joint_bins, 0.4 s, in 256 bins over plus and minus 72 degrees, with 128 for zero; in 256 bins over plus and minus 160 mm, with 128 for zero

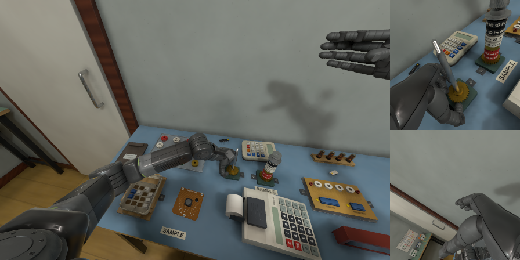R joints 67 42 -18 106 -79 59 -103, 461 -114 505, -19 98 -3, 98 19 -1, 96, tips 15 -12 123, 21 106 124, 4 106 125, -13 107 122, -28 104 102. L joints 48 31 -56 101 46 -60 45, 497 28 23, -12 -36 -92, -95 31 0, 33, tips 15 -14 109, 15 -80 110, 6 -44 73, -10 -39 64, -22 -40 58. Torso joints 269. Camera 103 30 567, 70 28 -65, 36 -93 -2

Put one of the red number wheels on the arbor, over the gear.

128 128 128 128 128 128 128 255 128 128 128 128 128 128 128 128 128 128 128 128 128 128 128 130 136 136 136 126 117 143 63 128 124 126 129 132 126 128 129 128 128 128 130 128 130 129 128
